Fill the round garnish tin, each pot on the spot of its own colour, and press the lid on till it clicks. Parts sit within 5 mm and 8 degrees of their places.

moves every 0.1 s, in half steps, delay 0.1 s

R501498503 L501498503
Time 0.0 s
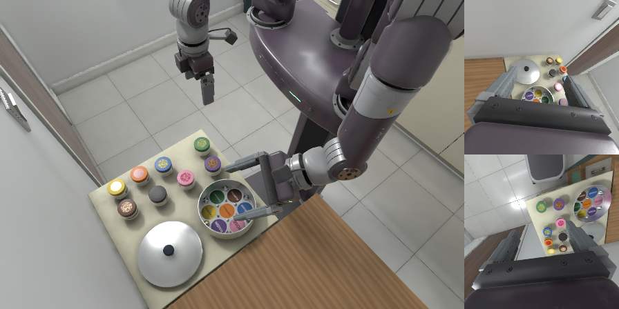C559 R483646391500600500550500413094e508532421 L502643314415553493481482596094e561546334

B499499502
B498497508
B496495517
B494492526
B492489533
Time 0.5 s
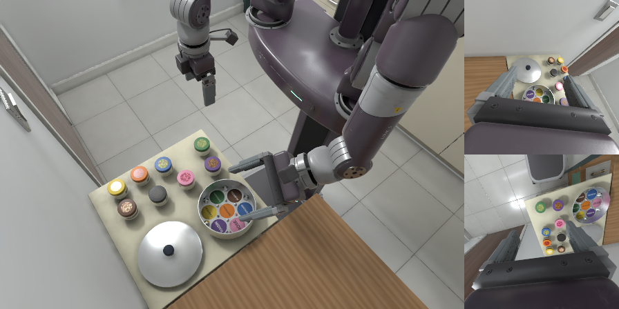C559 R484646390500600500553500415094e508532421 L506643313416553490478482596094e563546336

B490487541
B488485548
B487482555
B485479562
B484478568
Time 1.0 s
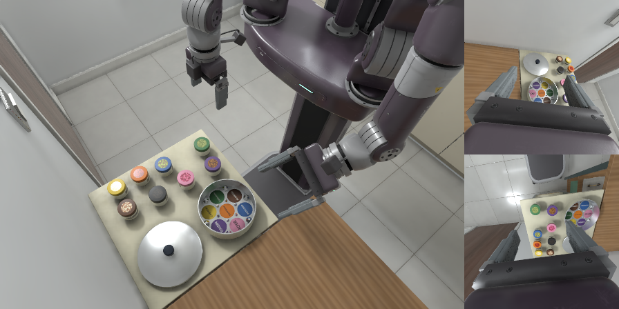C559 R490645386500600500567500425094e508532421 L525643314418553476461482590094e576546345

B483476572
B483475576
B482474579
B481473581
R499500502 B481472583
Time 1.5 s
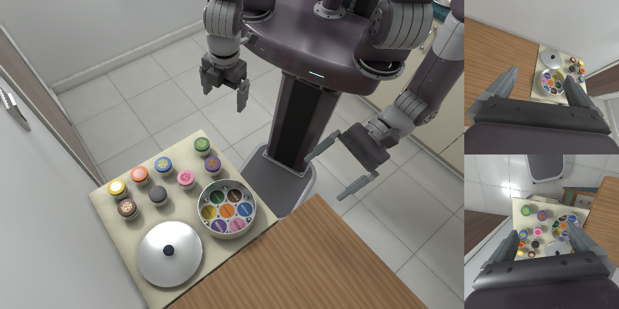C559 R500645382500600500585500447094e509532420 L554643323428553454438482576094e595546366

B481472584
B481473582
B481473581
B482474580
B482475577
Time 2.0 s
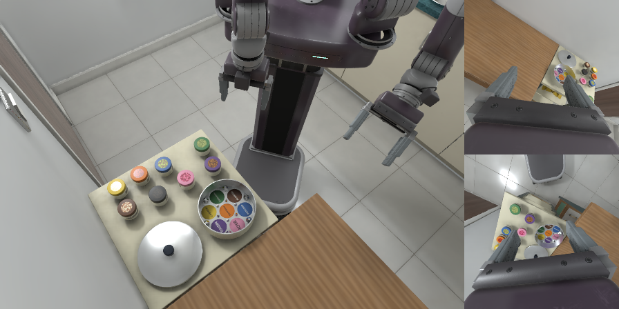C559 R513646381500600500597500475094e509532420 L582642342446553434417482553094e607546395

B483476573
B484477569
B485479563
B487482557
B488484551
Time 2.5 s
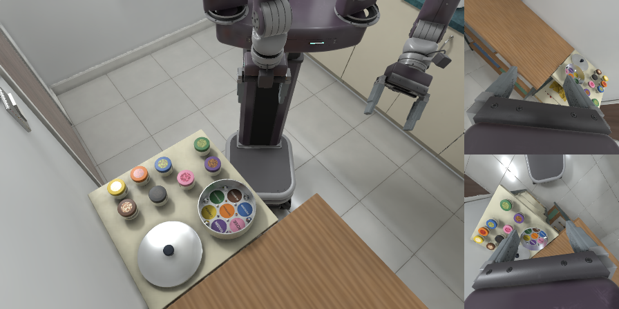C559 R523646384500600500600500501094e509532420 L600642363465553423406482530094e611546422

B490486543
B491489535
B493491528
B495494519
B498496510
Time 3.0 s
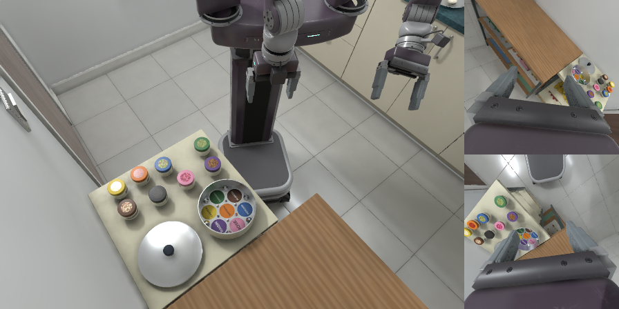C559 R528646386500600500599500515094e510532420 L607642376476553418403482517094e610546438

hold
hold
hold
hold
hold
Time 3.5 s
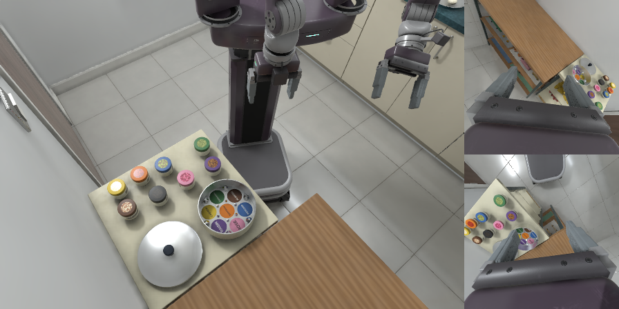C559 R529646385500600500599500516094e509532420 L608643377477553418403482516094e609546439

hold
hold
hold
R488514497496502498500
R476532494491504496493
R460552487484506493500
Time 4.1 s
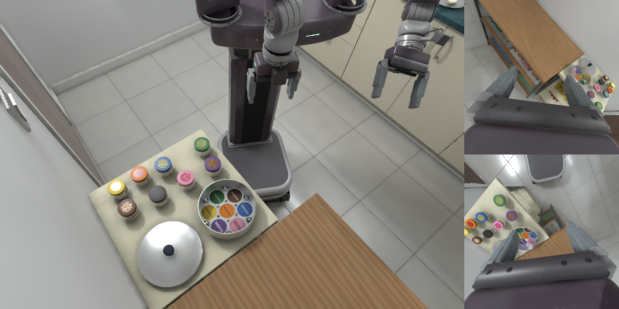C559 R528647385501600499599499515094e509532419 L608643377477553418403482516094e609546439

R445568480479508493496
R436576476475510493500
R434576477472510494495
R431576478471510496500
R430576475472512499495
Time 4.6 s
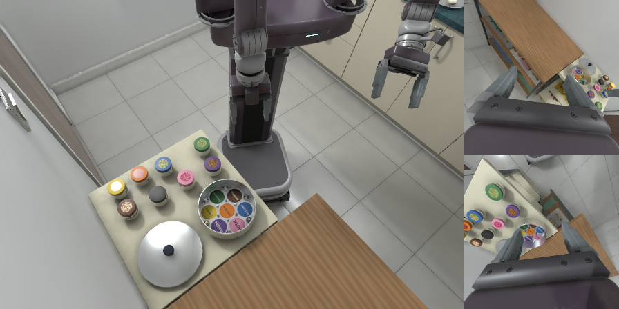C559 R515665379506598480600495508078e506542407 L608643377477553418403482516094e609546439

R435578478473512501500
R438580481474510504497
R442582483476510505500
R444584484476510505497
R452580485480510506500
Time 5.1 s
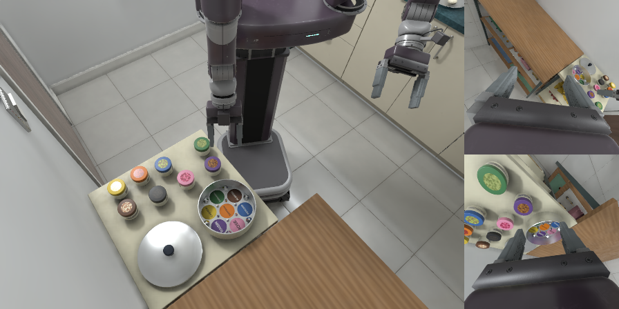C559 R498687373503591459600496500070e496566390 L608643377477553418403482516094e609546439

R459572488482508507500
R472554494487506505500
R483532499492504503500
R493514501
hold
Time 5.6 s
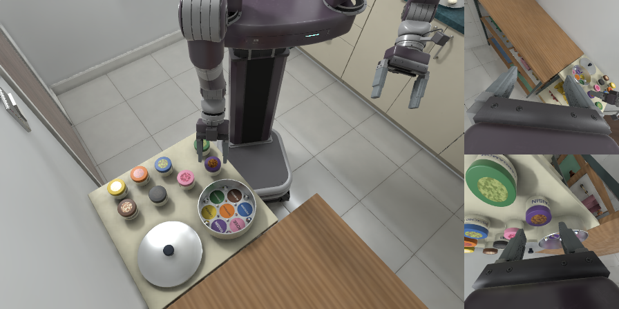C559 R489703369497585447600500494067e489588384 L608643377477553418403482516094e609546439

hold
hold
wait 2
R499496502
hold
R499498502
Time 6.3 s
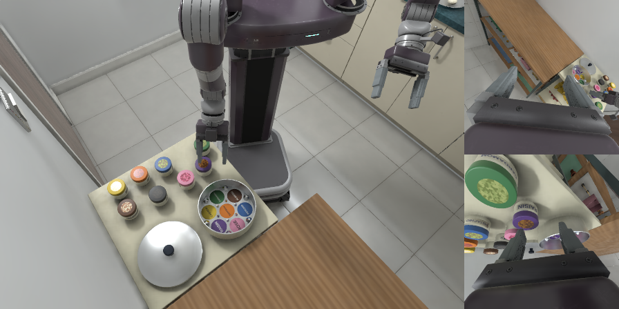C559 R488704369497584446600500494067e489589384 L608643377477553418403482516094e609546439

hold
hold
R478498499
R460500497
R461510498
R472518499
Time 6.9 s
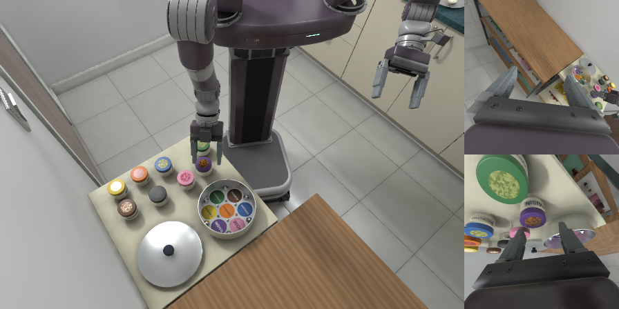C559 R483704368497584446600500494067e483589385 L608643377477553418403482516094e609546439

R487522501
R497520503
R501512503
hold
hold
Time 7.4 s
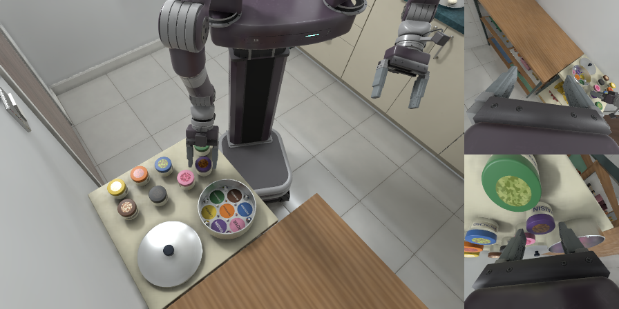C559 R481709368497584446600500494067e479594385 L608643377477553418403482516094e609546439

R499498502500500500460
R499498502500500500460
R499498502500500500460
R501498503500500500490
R501496503500502500490
R500478500500504500490
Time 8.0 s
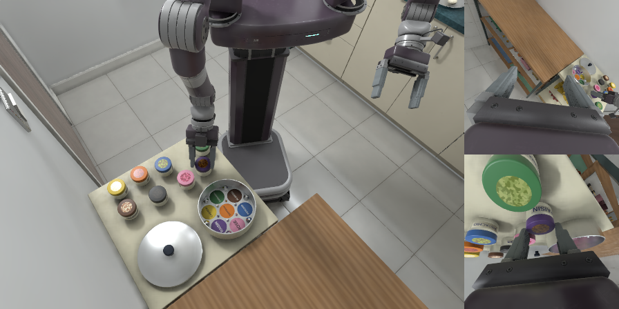C559 R481709368497584447600500494053e479594385 L608643377477553418403482516094e609546439

R500456496500508500500
R504434482500512500500
R507424464499518502500
R513436436499524502500
R519458414499528502500
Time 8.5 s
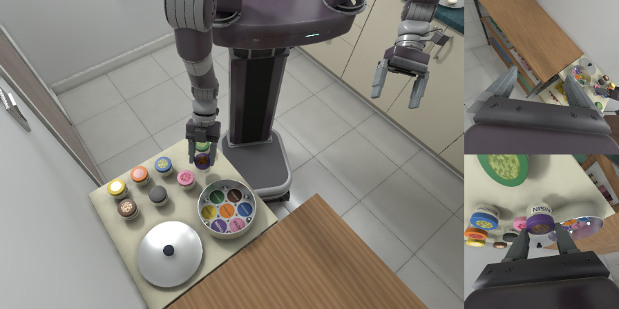C559 R481697364491584447599500484053e485580385 L608642377477553418403482516094e609546439

R522478402498526499500
R522490401498522499500
R524496401500518500500
R524498401500512500500
R523502409498508499500
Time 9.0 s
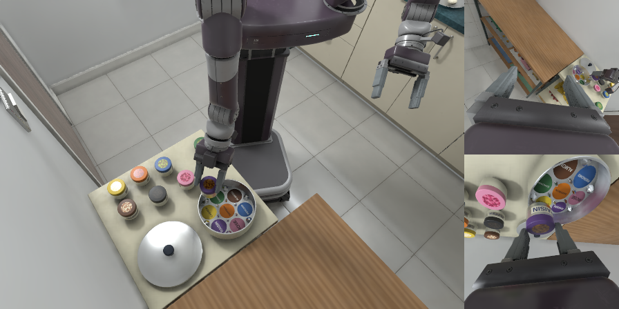C559 R488691339479584451593501463053e498575382 L608643377477553418403482516094e609546439

R520508421498506499500
R515510441
R508508462
R501502483
R499498497
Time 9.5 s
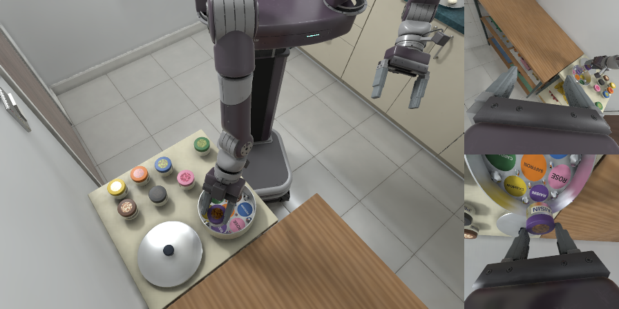C559 R493694319478584451591500458053e502582375 L608643377477553418403482516094e609546439

hold
hold
hold
hold
R498500504
hold
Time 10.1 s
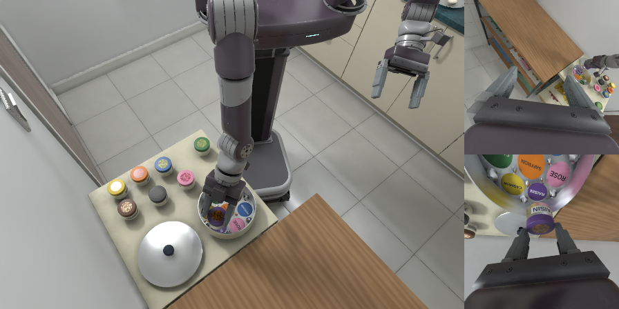C559 R493694319478584451591500458053e502583375 L608643377477553418403482516094e609546439

hold
hold
R501508503
R505520504
R503528503
R501532503
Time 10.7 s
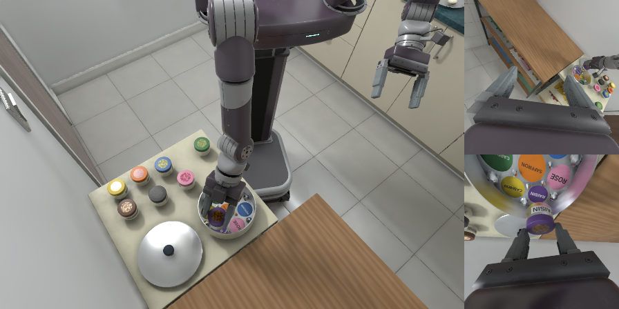C559 R494696319478584451591500458053e503585375 L608643377477553418403482516094e609546439

R498538504
R499538502
R499530502
R501524503500500500510
R501512503500500500506
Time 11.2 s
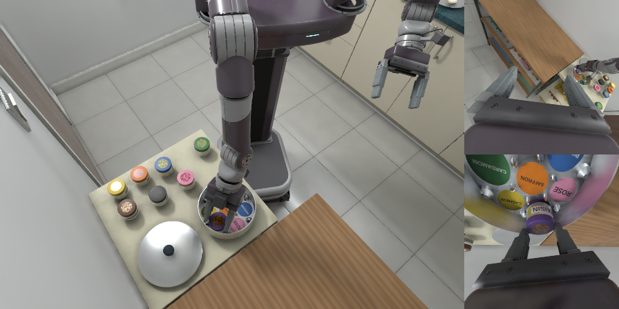C559 R494706319477584451591500458053e503594374 L608643377477553418403482516094e609546439

hold
hold
R498496504
R497480503
R490462507
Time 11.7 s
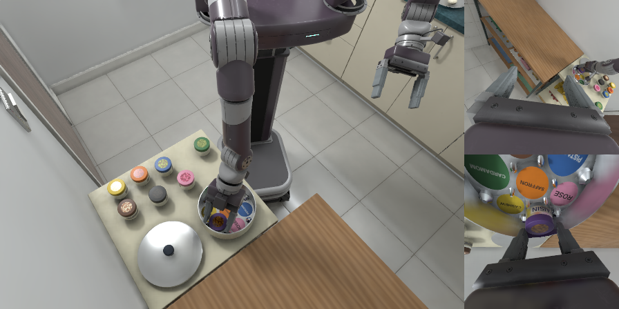C559 R494708319477584451591500458059e503596374 L608643377477553418403482516094e609546439

R469458521500502500500
R444468538500506500504
R423482551501508498500
R414492556503508499500
R411498557502508501500
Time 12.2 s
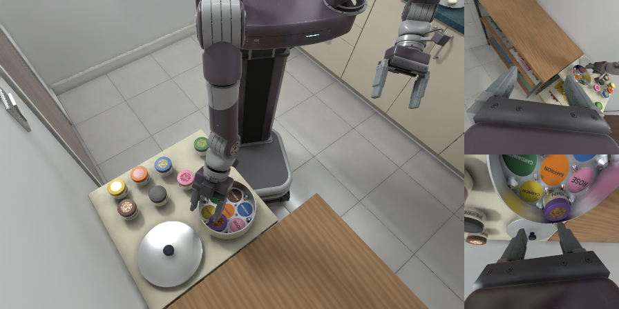C559 R483700326476585452590500455063e495586376 L608643377476553418403482516094e609546439

R410500559500508500504
R413500558501508498500
R413498558503510499500
R415498558502510501500
R413498558502510501500
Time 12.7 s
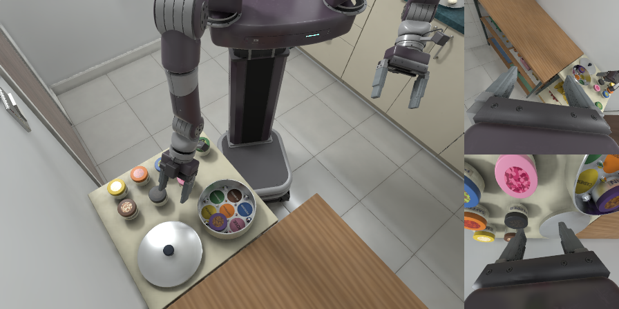C559 R459700340474586455586499449067e477583382 L608643377477553418403482516094e609546439

R413500558502510501500
R416502557502508501500
R424508554502508501500
R433514547502506501500
R452516533500504500500
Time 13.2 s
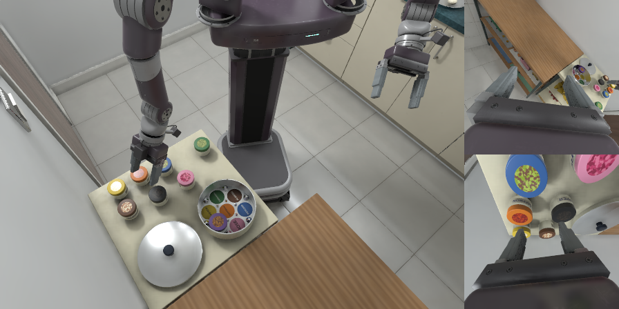C559 R436701355471586458582500443067e459584390 L608642377477553418403482516094e609546439

R469514521
R484506511
hold
R501498503
hold
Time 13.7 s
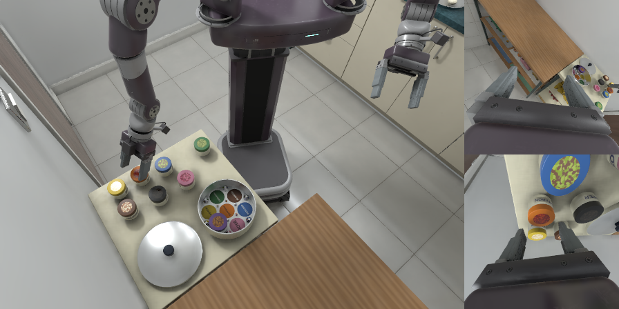C559 R428704359470586459581500441067e452587394 L608642377477553418403482516094e609546439

hold
hold
R502496501
hold
R504496502
hold
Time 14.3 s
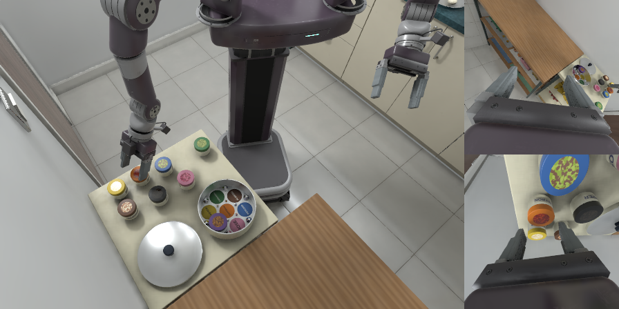C559 R428704359470586459581500441067e452587393 L608642377477553418403482516094e609546439

hold
hold
R502510501
R504522500
R504524500
R502520501
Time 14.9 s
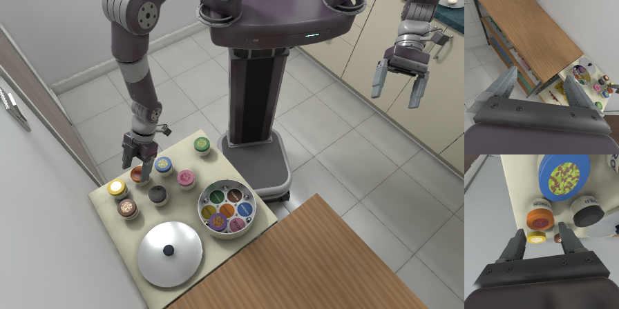C559 R429707359470586459581500441067e452589393 L608642377477553418403482516094e609546439

R501512503
hold
hold
R503498503502500501460
R501498503502500501460
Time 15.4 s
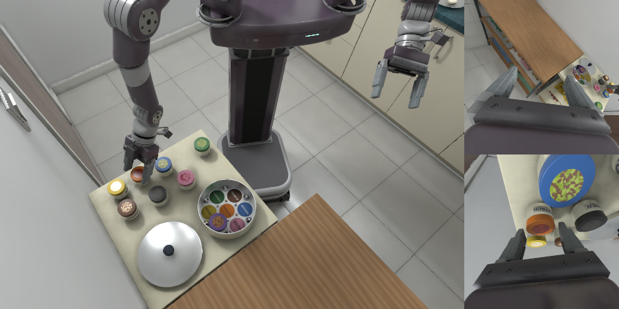C559 R429709359470586459581500441064e452592392 L608642377477553418403482516094e609546439

R502498501500500500460
R502498501498500499490
R501494503500500500490
R502476501500498500490
R505454498500492500500
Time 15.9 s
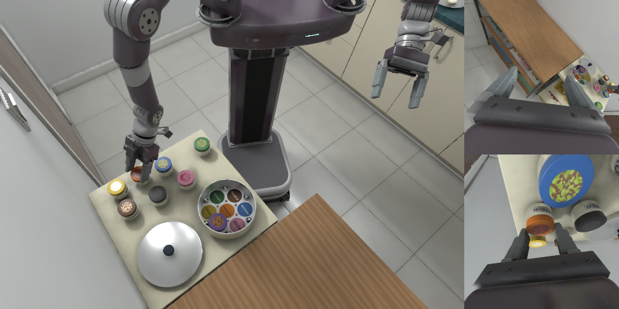C559 R429709359470587460581500441053e452592392 L608643377477553418403482516094e609546439

R521434492500486500500
R540422485500480500500
R566434475500476500500
R588456465500474500500
R599480461498476499500
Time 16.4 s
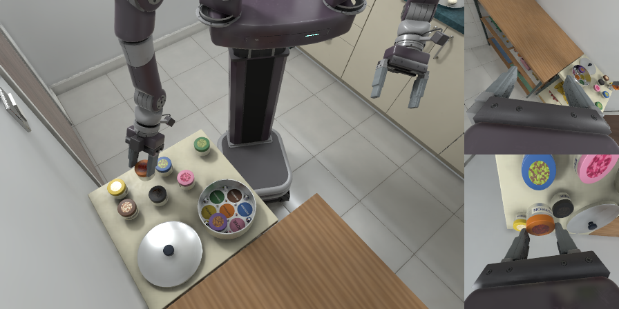C559 R440693355477586455589501455053e458576393 L608642377477553418403482516094e609546439

R602492458498478499500
R604498459501476498500
R603500461501476498500
R603500461498472499500
R605498461498468499500
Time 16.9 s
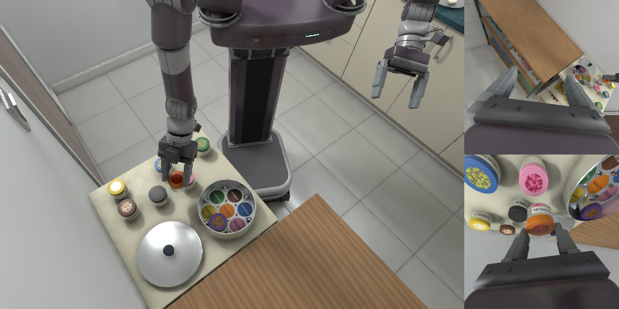C559 R467691344487587452597501475053e476574387 L608643377477553418403482516094e609546439

R605498461499468497500
R603500461501468498500
R595504464500472500500
R584510469498480499500
R565510477499488497500
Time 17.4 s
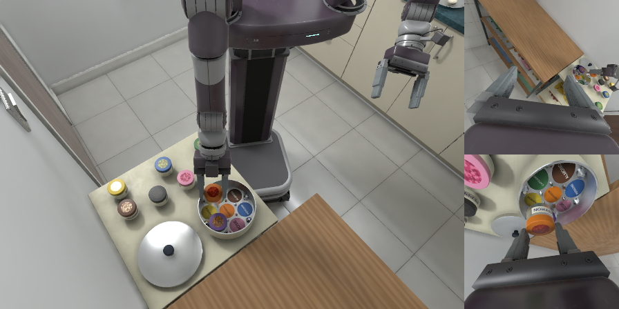C559 R493692334500587450600501502053e492576382 L608643377477553418403482516094e609546439

R543510486501494498500
R522506495
hold
R500498500
hold
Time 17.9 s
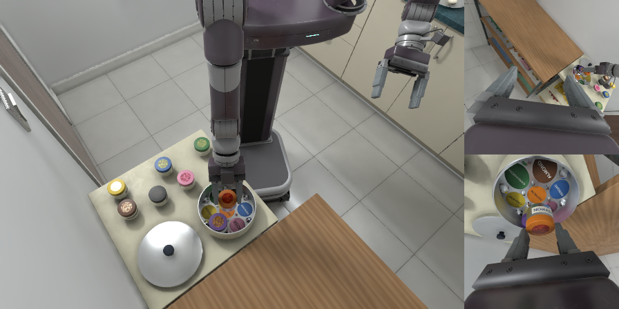C559 R501694332503587450600500505053e498579381 L608643377477553418403482516094e609546439

hold
R499506502
R498514504
R497520503
R498522504
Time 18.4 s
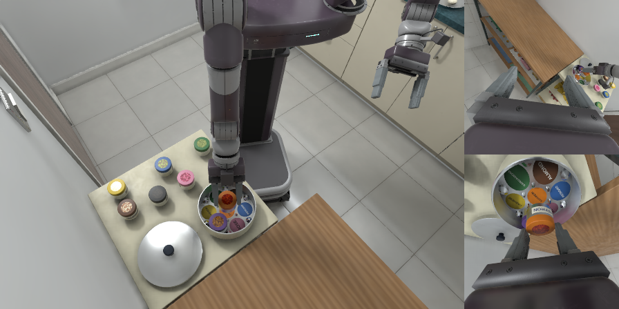C559 R501697332503587450600500505053e498580380 L608643377477553418403482516094e609546439

R499528502
R498534504
R499532502
R500528504
R501522503
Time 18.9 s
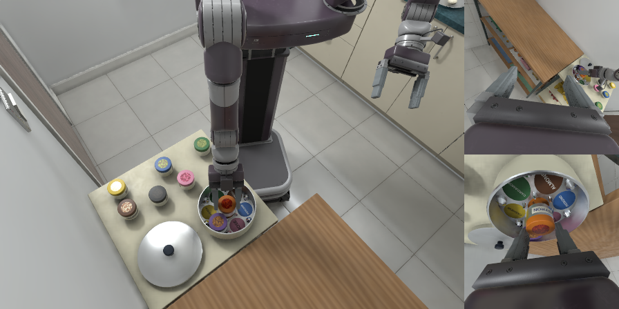C559 R501705331503587450600500505053e498588379 L608643377477553418403482516094e609546439

R499516502500500500510
R499508502500500500505
hold
hold
R499494502
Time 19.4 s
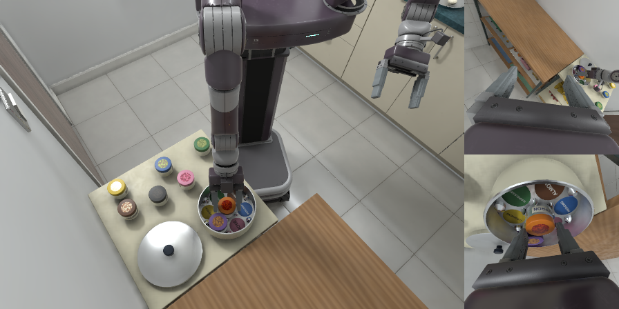C559 R501708332503587450600500505058e498592378 L608643377477553418403482516094e609546439

R497478501
R489460504
R463458510
R434468516498500499504
R412482520
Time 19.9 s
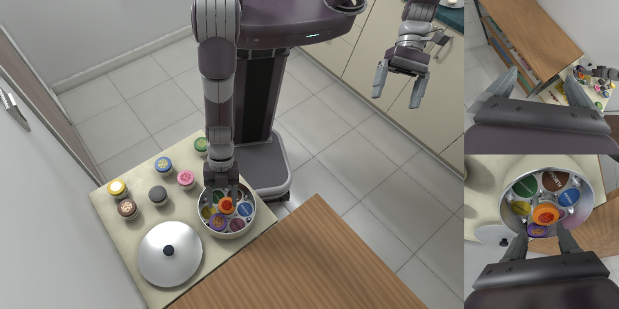C559 R496701333503587450600500505058e495586379 L608643377476553418403482516094e609546439

R401492520500502500504
R397498520499502502500
R398498522497502501500
R400498523
R398498522
